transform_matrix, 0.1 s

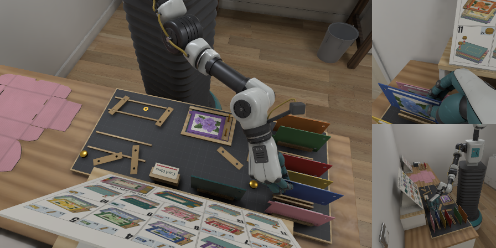R 698 -443 139, 60 20 -78, 36 -93 4, 1, tips 15 39 125, 24 55 126, 6 54 125, -10 43 55, -22 42 51. Base. Camera 621 -739 725, -34 41 -85, 80 60 -3
matrix: 0.717 0.359 0.598 0.698 0.303 -0.933 0.196 -0.443 0.628 0.041 -0.777 0.139; gripper: 0.001; thumb: 0.015 0.039 0.125; index: 0.024 0.055 0.126; middle: 0.006 0.054 0.125; ring: -0.010 0.043 0.055; little: -0.022 0.042 0.051
base: 0.000 0.000 0.000

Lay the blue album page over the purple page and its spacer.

matrix: 0.729 0.359 0.583 0.695 0.269 -0.933 0.238 -0.449 0.629 -0.016 -0.777 0.147; gripper: 0.000; thumb: 0.016 0.050 0.122; index: 0.023 0.051 0.124; middle: 0.006 0.048 0.122; ring: -0.010 0.044 0.055
